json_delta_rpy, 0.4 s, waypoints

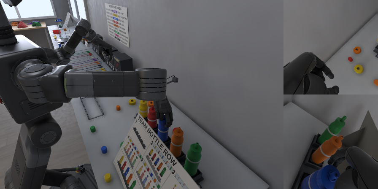R 432 -382 175, 0 0 -100, -44 -90 0, 61, tips 15 9 124, 23 84 125, 6 84 125, -10 40 66, -22 40 59. L 451 117 351, 0 0 -100, -91 42 0, 8, tips 15 -30 125, 15 -63 126, 6 -43 75, -10 -40 66, -22 -39 59. Base. Camera -64 -742 732, 57 60 -56, 72 -69 -1

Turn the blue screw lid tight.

{"right": {"position": {"x": 0.0, "y": -0.3, "z": 0.3}, "rotation": {"roll": -0.2, "pitch": -0.3, "yaw": 50.4}, "thumb": {"thumb_x": -0.3, "thumb_y": -0.7, "thumb_z": 0.0}, "index": {"index_x": 0.0, "index_y": -0.2, "index_z": 0.0}, "middle": {"middle_x": 0.0, "middle_y": -0.1, "middle_z": 0.0}, "ring": {"ring_x": 0.0, "ring_y": -0.1, "ring_z": 0.0}, "little": {"little_x": 0.1, "little_y": 0.0, "little_z": -0.7}}, "left": {"position": {"x": 0.1, "y": 0.0, "z": -0.1}, "thumb": {"thumb_x": -0.1, "thumb_y": -0.1, "thumb_z": 0.0}, "index": {"index_x": 0.7, "index_y": 0.3, "index_z": -0.1}, "middle": {"middle_x": -0.1, "middle_y": -0.1, "middle_z": -0.7}, "ring": {"ring_x": 0.0, "ring_y": 0.0, "ring_z": 0.1}, "little": {"little_x": 0.2, "little_y": 0.0, "little_z": 0.1}}, "base": {"forward": 0.1, "left": -0.1, "turn_left": 0.0}}
